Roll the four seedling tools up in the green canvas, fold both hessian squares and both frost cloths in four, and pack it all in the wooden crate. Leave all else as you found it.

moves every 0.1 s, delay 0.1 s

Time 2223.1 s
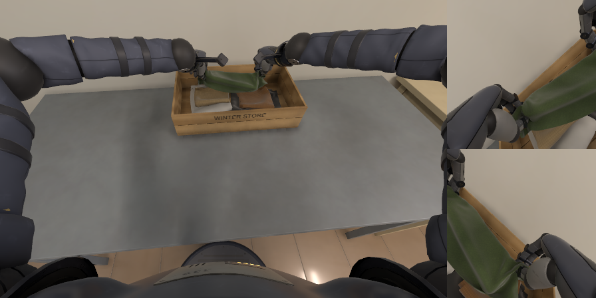C555 R535595410492596527471472591000t514547621i522558626m504555625r488550622l473552609e592532314 L481595404502596528492528404000t518454621i522439625m504442625r487446622l472444610e417538318 E500555

R498513511 L499513511
R499513510 L499513510e507507503
R499514508 L499514508e507506503
R500515507 L500514507
R499515507 L499515507
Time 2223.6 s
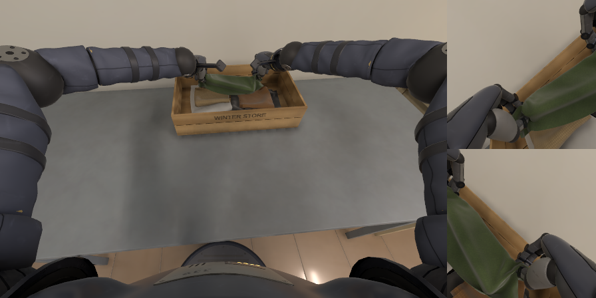C555 R534603416491596527471471591000t514547621i522558626m504555625r488550622l473552609e588539318 L480603410503596529492529405000t518454621i522439625m504442625r487446622l472444610e420542319 E500555

R499515506 L499515506
R499513505 L499514505
R499512504 L500513504
R500511504 L500511503
R500511503 L500511502
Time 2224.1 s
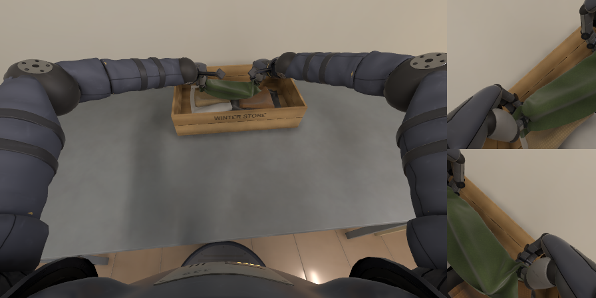C555 R534610419491596528471471591000t514547621i522558626m504555625r488550622l473552609e585544319 L480610413503596529492529405000t518454621i522439625m504442625r487446622l472444610e422547320 E500555

R499510502 L499510503
R500510502 L500510503
R500509502 L500509502
R500508502e498510500 L500508501
R500508502 L499507501
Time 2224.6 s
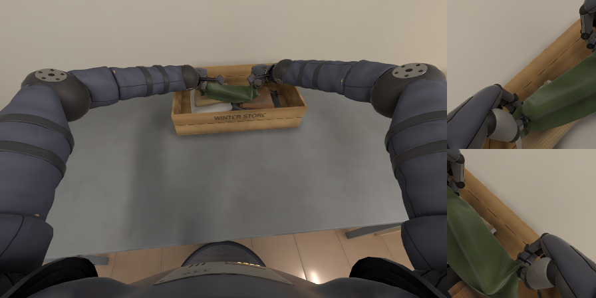C555 R534616420491596528471471591000t514547621i522558626m504555625r488550622l473552609e582548320 L480617414503596529492529405000t518454621i522439625m504442625r487446622l472444610e424551321 E500555

R500507502 L500508501e504503501
R499506501 L500507501e504501501
R500506501 L500505501
R500505501 L500504501
R500504500 L500505501
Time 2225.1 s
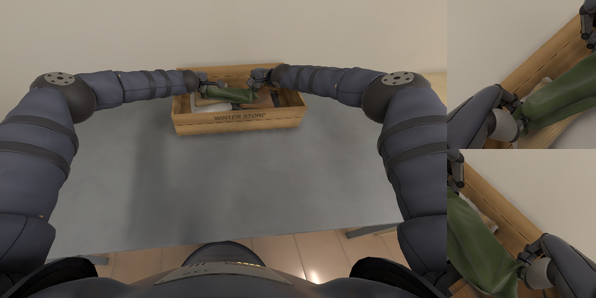C555 R534621422491596528471471591000t514547621i522558626m504555625r488550622l473552609e580553321 L480621415503596529492529405000t518454621i522439625m504442625r487446622l472444610e426554321 E500555

R500503500
R500502500 L500502500
hold
hold
hold
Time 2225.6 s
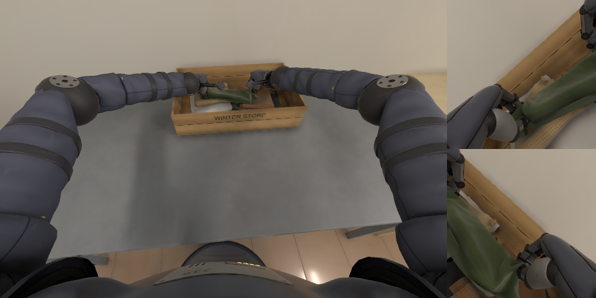C555 R534622422491596528471471591000t514548621i522558626m504555625r488550622l473552609e580553321 L480622416503596529492529405000t518454621i522439625m504442625r487446622l472444610e427554321 E500555

hold
R500501500 L500501500
R500502500499500499500 L500502500499500500500
R500504500 L500504500
R500505501499500500500 L500505500499500501500
R500505500498500500500 L500505500498500501500
R500504500 L500504501
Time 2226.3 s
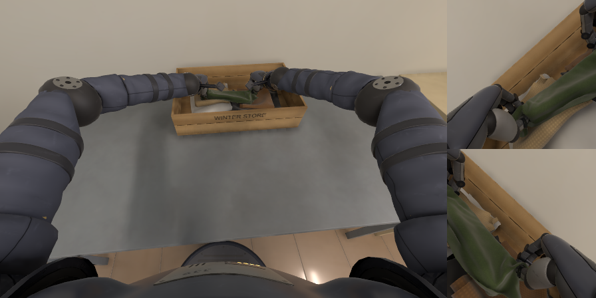C555 R534624422491596526471473592000t514548621i522558626m504555625r488550622l473552609e578555321 L480624416502596527492527404000t518454621i522439625m504442625r487446622l472444610e428555321 E500555

R500504500 L500503500
R499504500499500500500 L500502500499500500500
hold
R500502500
hold
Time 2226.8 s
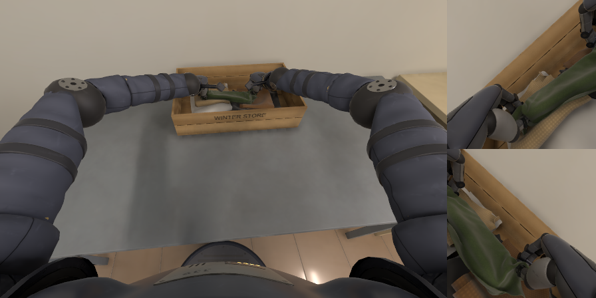C555 R534625422492597524471474592000t514548621i522558626m504555625r488550622l473552609e577556321 L480626416502597526492526404000t518454621i522439625m504442625r487446622l472444610e429556322 E500555

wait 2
Rt503512495i499486495m500495498r500502500l500502500
Rt502498500i499495498m500501499r500507500l500506500
Rt501487503i499501499m500504500r500508500l500507500 Lt500490496i498512496m500505498r500498500l500498500
R500501500t501486503i499502499m500505500r500508500l500506500 Lt498503501i499506498m500501499r500496500l500496500
Rt501485504i499503500l500505500 L500499500t498512504i500501500m500498501r500494500l500494500
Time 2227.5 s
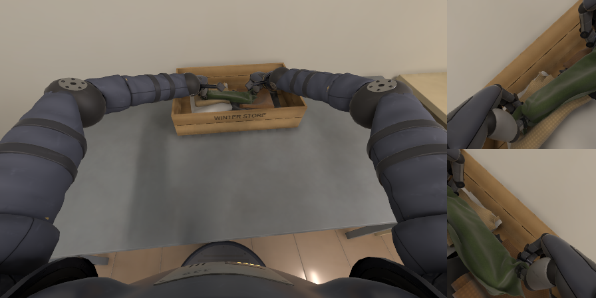C555 R534625422492597524471474592000t514545621i521558626m504557625r488556622l473557609e577556321 L480626416502597526492526404000t517454621i521439625m504442625r487446622l472444610e429556322 E500555

Rt501483503i500504500m500504500r500505500l500506500 Lt498515503i500498500m501495501r500493500l500493500
Rt501483502i500504500m500504500r500504500l500506500 Lt498515502i500495500m500494501r500494500l500494500
R500503500t502483502i500503500r500504500 L500500501t499507501m500497500
Rt502483501i500505500m500505500r500505500l500505500 L500499501t500505500i500495500m500495500r500495500l500495500
R500503500t502487500i500505500m500505500r500505500l500505500
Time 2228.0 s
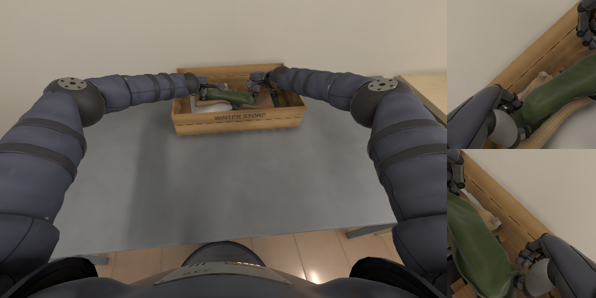C555 R534625422492597524471474592025t515524625i521564625m504564625r488564622l473566609e577556322 L480625416502597526492526404020t515471625i521436625m504436625r487436622l472434610e429556322 E500555

Rt500496499i500506500m500506500r500506500l500506500 L500499501t500505500i500494500m500494500r500493500l500493500
R501497500t499502499i500506500m500506500r500506500l500506500 L500498500t500503500i500497500m500497500r500496500l500496500
R501497500t499503500i500506500m500506500r500506500l500506500 L500497500t500507500i500493500m500493500r500493500l500493500
R501497501t499500500i500506500m500506500r500506500l500506500 L499498500t500504500i500497500m500497500r500497500l500497500
R501498501t499497500i500506500m500506500r500505500l500506500 L499498500t500508500i500493500m500493500r500493500l500493500
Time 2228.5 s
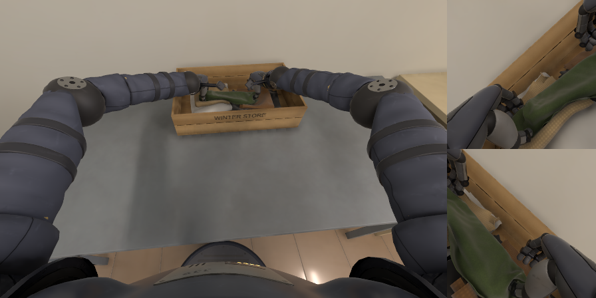C555 R534625422492597524471474592040t515518624i521573625m504573625r488574622l473576609e577556321 L480624416502597526492526404035t515478624i521428625m504428625r487427622l472425610e429555322 E500555

R501498500r500504500 L499498500t500504500i500497500m500497500r500497500l501497500
R501497500t500495500i500505500m500505500r500505500l500505500 L499497500t500507500i500493500m500493500r500493500l501493500
R501497500 L499498500t500503500i500497500m500497500r500497500l500497500
Rt500496500i500504500m500503500r500504500l500503500 L499498500t501505500i500495500m500495500r500495500l500496499
R500499500i500502500
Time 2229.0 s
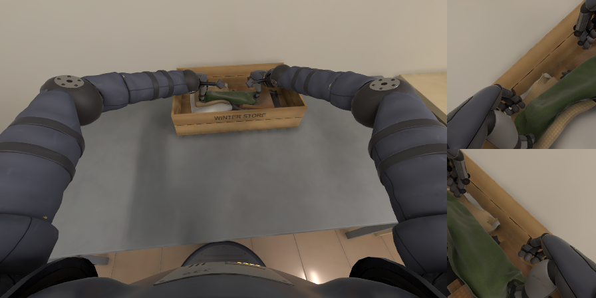C555 R534623423492597524471474592052t515513624i521580625m504581625r488581622l472583609e578555321 L479623417502597526492526404050t514485624i521421625m504421625r487420622l473418610e428555322 E500555

Lt500503500l500498500
hold
hold
hold
R502499500 L498499499
R505499500 L497498499
